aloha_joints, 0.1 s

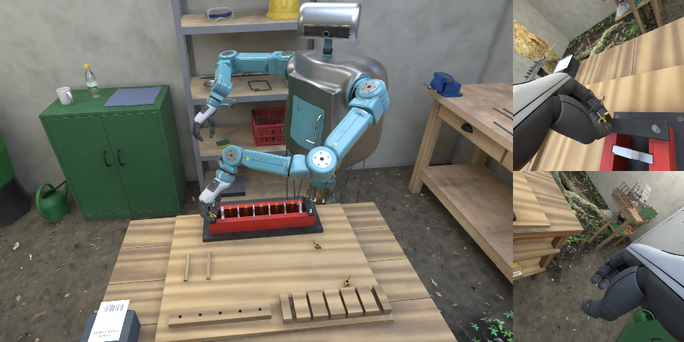R joints 86 63 -90 125 49 -71 69, 465 -250 1057, 0 0 -100, 100 0 0, 30, tips 15 24 124, 21 69 125, 4 70 125. L joints 63 16 -63 72 24 -77 63, 618 122 966, 0 -1 -100, -97 -24 0, 10, tips 15 -34 124, 21 -58 125, 4 -60 125. Torso joints 395. Base. Camera 911 941 1716, -42 -72 -56, -85 52 -3
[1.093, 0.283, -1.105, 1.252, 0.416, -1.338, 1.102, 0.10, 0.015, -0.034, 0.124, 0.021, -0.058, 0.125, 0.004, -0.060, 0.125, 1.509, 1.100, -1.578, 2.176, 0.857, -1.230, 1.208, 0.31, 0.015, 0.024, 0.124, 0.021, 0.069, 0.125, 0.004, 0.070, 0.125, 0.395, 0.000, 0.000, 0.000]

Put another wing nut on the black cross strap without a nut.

[1.092, 0.282, -1.105, 1.250, 0.415, -1.336, 1.102, 0.00, 0.015, -0.039, 0.123, 0.021, -0.056, 0.124, 0.004, -0.057, 0.124, 1.509, 1.100, -1.578, 2.176, 0.857, -1.230, 1.208, 0.31, 0.015, 0.024, 0.124, 0.021, 0.069, 0.125, 0.004, 0.070, 0.125, 0.395, 0.000, 0.000, 0.000]
